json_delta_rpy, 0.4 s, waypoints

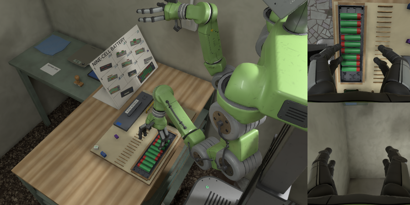R 613 -182 549, 98 0 -18, 0 100 0, 126, tips 18 -74 147, 18 74 147, -18 74 147, -18 -74 147. L 421 119 78, 1 34 -94, 100 0 0, 88, tips 18 54 147, 18 -50 147, -18 -50 147, -18 49 147. Base. Camera 51 703 1120, 35 -57 -75, -85 -52 0

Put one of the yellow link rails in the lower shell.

{"right": {"position": {"x": -0.1, "y": -0.1, "z": 0.0}}, "left": {"position": {"x": 29.5, "y": -69.5, "z": 0.8}, "rotation": {"roll": -5.9, "pitch": 0.0, "yaw": 0.0}, "grip": 0.47, "thumb": {"thumb_x": 0.0, "thumb_y": -12.9, "thumb_z": -4.0}, "index": {"index_x": 0.0, "index_y": 19.8, "index_z": -16.6}, "middle": {"middle_x": 0.0, "middle_y": 19.7, "middle_z": -16.6}, "ring": {"ring_x": 0.0, "ring_y": -20.2, "ring_z": -16.3}}, "base": {"forward": 0.1, "left": -0.1, "turn_left": 0.0}}
